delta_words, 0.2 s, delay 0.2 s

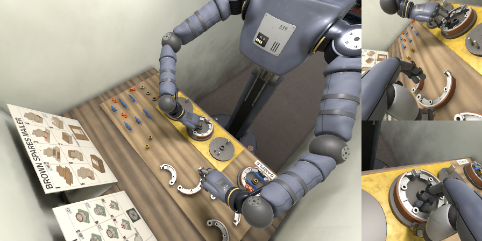R 76 748 469, 4 99 12, 98 -2 -18, 27, tips 14 24 124, 24 66 125, 7 67 126, -10 43 56, -22 41 51. L 135 666 159, -15 99 7, 55 15 -82, 54, tips 15 -15 124, 24 -83 126, 6 -84 125, -10 -40 66, -22 -39 60. Base. Camera 800, 3 83 55, 100 -3 0

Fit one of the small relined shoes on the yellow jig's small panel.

R left 2 up 36 away 2 tipnear 1 open 4t501499500i500503500m500504500r500498506l500498504 L left 75 down 11 away 28 tipnear 1 ccw 22 tipright 4 close 16t500493500i500512500m500512500r500500500l500501501 B500500500
